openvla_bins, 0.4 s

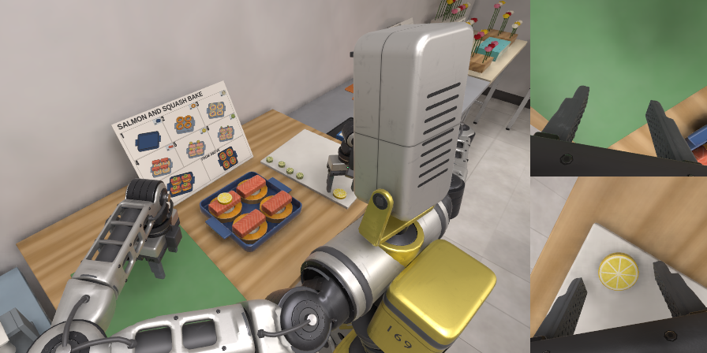R 250 37 1049, -2 75 66, -100 4 -8, 72. L -227 193 735, -3 76 65, 18 -64 75, 62. Base. Camera 755, 3 -76 -65

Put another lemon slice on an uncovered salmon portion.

128 138 138 128 128 128 167 128 128 128 128 128 128 143 128 128 128
